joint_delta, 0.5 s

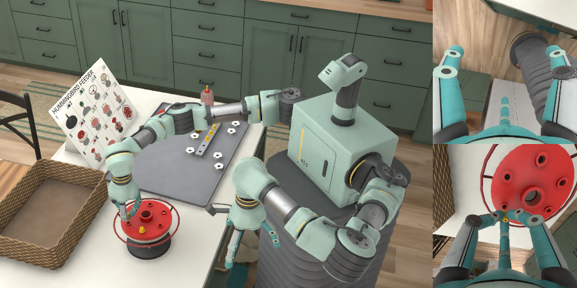R joints 83 28 -75 63 -142 120 51, 627 -239 167, 0 0 -100, -52 86 0, 7, tips 0 -10 146, 10 6 147, -11 6 146. L joints 109 36 -86 111 -112 121 -54, 430 144 323, 0 0 -100, 0 -100 0, 142, tips 0 82 147, 71 -41 147, -71 -41 147. Torso joints 387. Base. Camera 921 884 1362, -37 -68 -63, -88 47 1

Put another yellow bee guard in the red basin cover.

R494501503504499494505493t500506497i493495496m507496496 B500500500
